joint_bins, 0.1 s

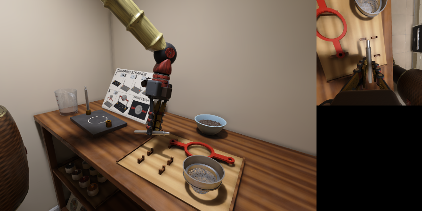R joints 38 37 22 74 -12 59 64, 498 -427 109, -26 -2 -97, -96 8 26, 15. Torso joints 293. Base. Camera 80 -757 384, 76 56 -32, 60 -80 3

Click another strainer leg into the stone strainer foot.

119 119 133 137 115 123 151 0 128 128 128 128
